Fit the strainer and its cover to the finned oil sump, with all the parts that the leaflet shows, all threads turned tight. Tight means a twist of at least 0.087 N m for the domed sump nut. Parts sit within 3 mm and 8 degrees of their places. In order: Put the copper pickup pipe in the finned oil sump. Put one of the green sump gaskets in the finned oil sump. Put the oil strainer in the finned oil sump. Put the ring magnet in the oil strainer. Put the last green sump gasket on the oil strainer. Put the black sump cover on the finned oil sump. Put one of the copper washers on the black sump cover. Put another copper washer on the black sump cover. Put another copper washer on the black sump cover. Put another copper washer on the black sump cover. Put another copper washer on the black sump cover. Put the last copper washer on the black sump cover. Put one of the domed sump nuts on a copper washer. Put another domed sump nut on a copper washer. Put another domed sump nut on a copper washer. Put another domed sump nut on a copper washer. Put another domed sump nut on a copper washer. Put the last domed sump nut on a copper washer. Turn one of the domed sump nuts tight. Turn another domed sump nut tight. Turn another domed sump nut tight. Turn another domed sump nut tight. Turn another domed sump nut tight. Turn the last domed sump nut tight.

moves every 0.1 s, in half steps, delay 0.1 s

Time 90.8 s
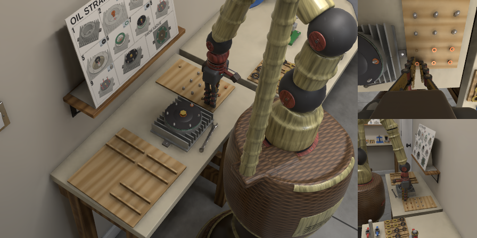C550 R536827542500600500558500581011e561661510

hold
R500480498500504500497
R494460495500508500500
R473440487500516500500
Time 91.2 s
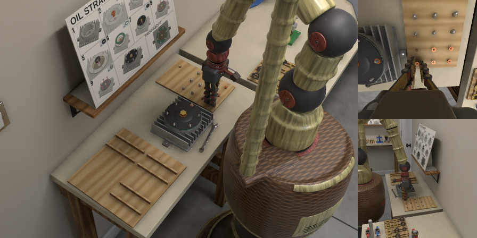C550 R535826542500600500559500581011e561660509

R450430478500528500500
R433434472500536500500
R421444469500538502500
R413458466498538502500
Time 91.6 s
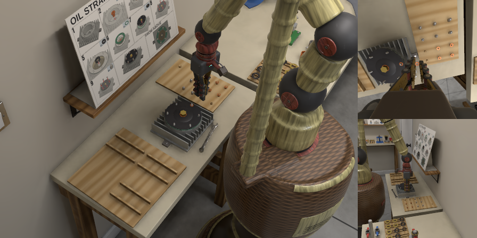C550 R526812538500600501573499568010e563653499

R413474466498536502500
R431496472498528502500
R450510478498520502500
R471516487500514502500
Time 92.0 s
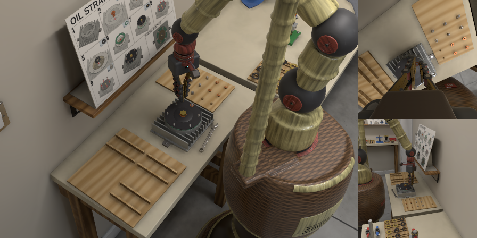C550 R508807532501600501588499547010e557652496

R487514492500508502500
R498510496
R500506498
R502502500
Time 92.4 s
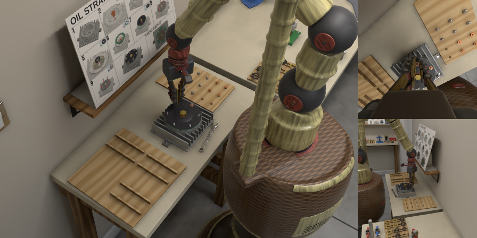C550 R503811530500600500591500541010e553654497

R502500500
hold
hold
hold
R502500498
